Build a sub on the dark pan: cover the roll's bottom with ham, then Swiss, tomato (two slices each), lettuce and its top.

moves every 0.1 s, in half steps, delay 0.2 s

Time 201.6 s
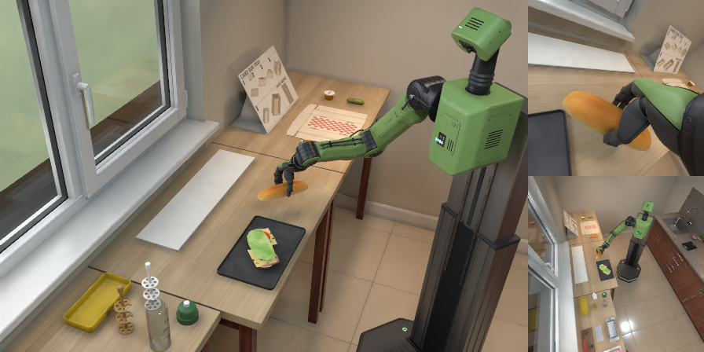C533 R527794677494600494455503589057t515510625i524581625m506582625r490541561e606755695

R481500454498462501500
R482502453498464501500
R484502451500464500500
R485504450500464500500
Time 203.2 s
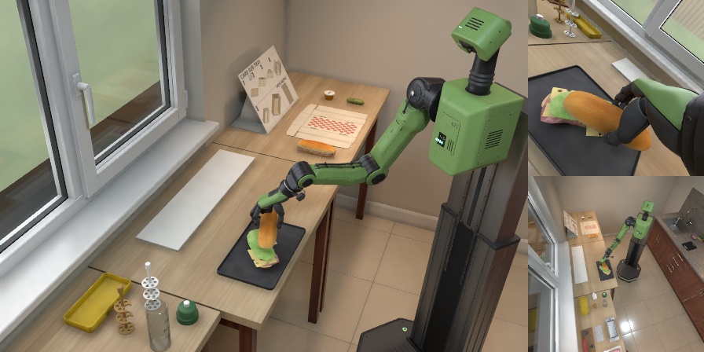C533 R513799631499600494400499508056t515510625i524581625m506581625r490541561e603765666

R493534469501488497500
R498522488
R499508496
hold
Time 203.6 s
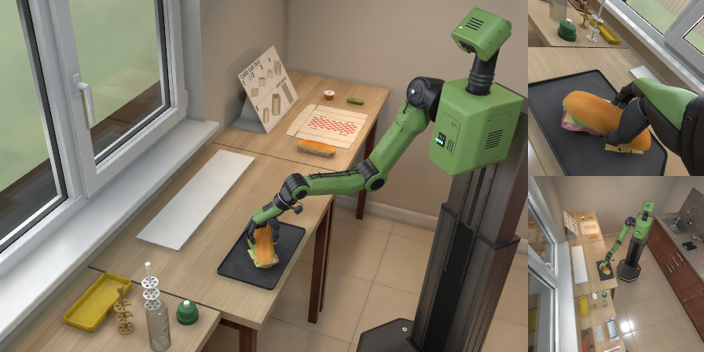C533 R509807619501600495400500493056t515511625i524581625m506581625r490541561e600764656

hold
hold
R501498502t500502500i500499500m500499500
R501496502t500499500i500501500m500501500
R500492500t500498500i500502500m500502500
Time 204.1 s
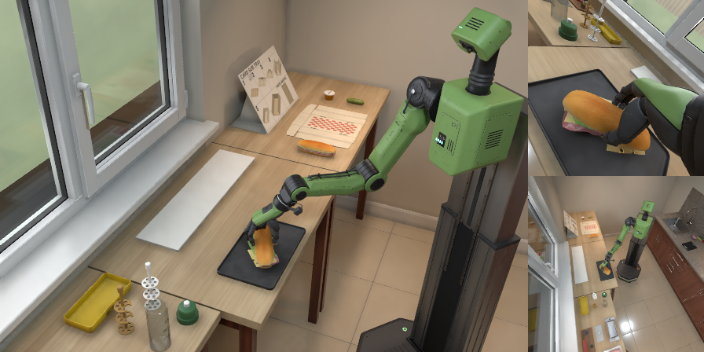C533 R509807619501600495400500493055t515511625i524581625m506581625r490541561e600764656

R500480500t500497500i500503500m500503500
R500464500503500501500t500495500i500507500m500506500
R500448500t500487500i500514500m500514500r500499502
R502434499t500488500i500514500m500514500r500499503
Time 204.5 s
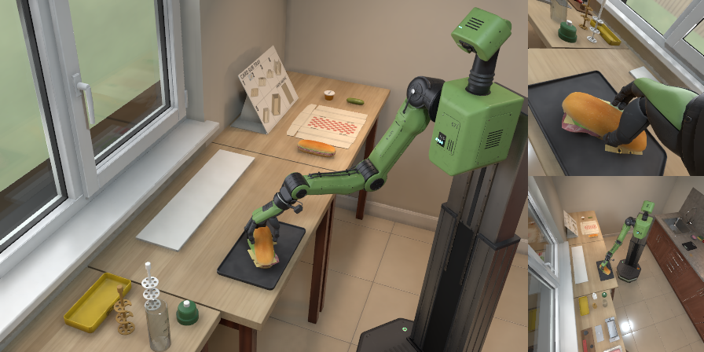C533 R509805619501600495400500493059t515509625i524583626m506583626r490541561e600764656

R507422495502500499500r500500504
R516418492
R531420486497500499500i499500500
R540428483r500500501
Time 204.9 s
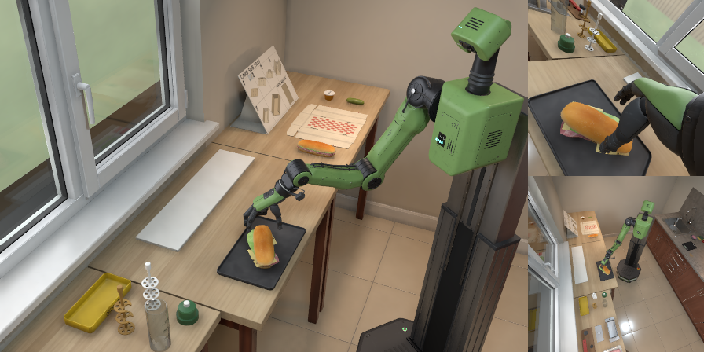C533 R510790619500600496400500493088t515496625i524598626m506598626r490540565e598763656

R529434487
R511442494
R499464498
hold
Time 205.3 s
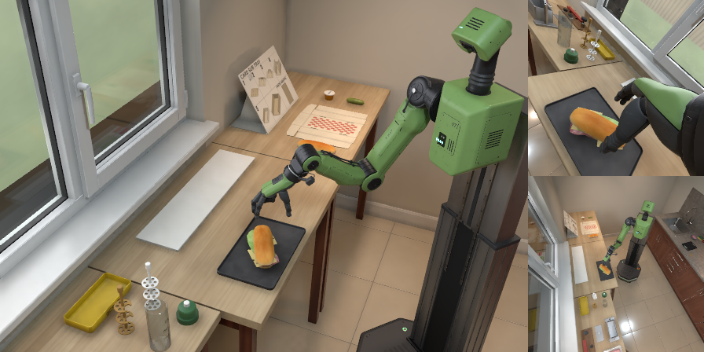C533 R517775616500600495400500493088t515495625i523598626m506599626r490541566e597763654

R500498500
hold
hold
hold
